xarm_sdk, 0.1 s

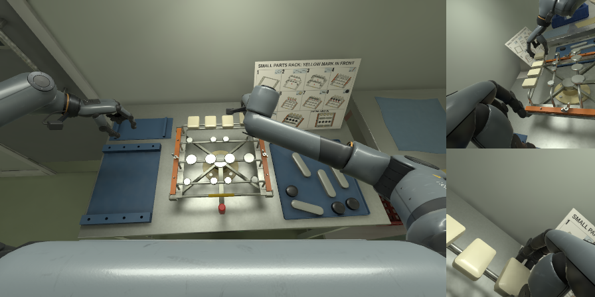R 590 -89 171, 0 -1 -100, 100 3 0, 50, tips 17 13 124, 27 79 125, 6 79 125, -13 42 58. L 494 322 231, -12 -23 -97, -64 76 -11, 24, tips 17 -18 124, 26 -74 125, 6 -44 75, -13 -40 66. Base. Head 0 60. Camera 117 0 752, 50 0 -87, 0 -100 0
right.set_servo_cartesian([590.2, -89.3, 171.3, -180.0, 0.7, 91.5])
right.set_gripper_position(443)
right.move_thumb(16.9, 12.8, 123.8)
right.move_index(26.5, 79.4, 124.9)
right.move_middle(5.6, 79.4, 124.6)
right.move_ring(-13.4, 41.9, 58.0)
left.set_servo_cartesian([493.5, 322.1, 230.9, -173.6, -13.7, -141.5])
left.set_gripper_position(214)
left.move_thumb(16.9, -18.5, 123.9)
left.move_index(26.0, -74.5, 125.0)
left.move_middle(5.6, -43.9, 74.9)
left.move_ring(-13.1, -40.0, 66.4)
base.move(0.0, 0.0, 0.0)
head.move(-0.1, 59.9)

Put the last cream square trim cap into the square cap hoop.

right.set_servo_cartesian([590.4, -89.4, 162.5, -180.0, 0.7, 91.5])
right.set_gripper_position(313)
right.move_thumb(18.3, 19.8, 123.7)
right.move_index(26.5, 76.8, 124.6)
right.move_middle(5.6, 76.0, 123.7)
right.move_ring(-13.4, 42.3, 57.4)
left.set_servo_cartesian([493.5, 321.9, 231.0, -173.6, -13.7, -141.5])
left.move_thumb(16.5, -17.7, 123.7)
left.move_index(26.0, -74.5, 124.9)
left.move_middle(5.6, -43.9, 74.8)
left.move_ring(-13.3, -40.5, 66.5)
head.move(0.0, 59.9)
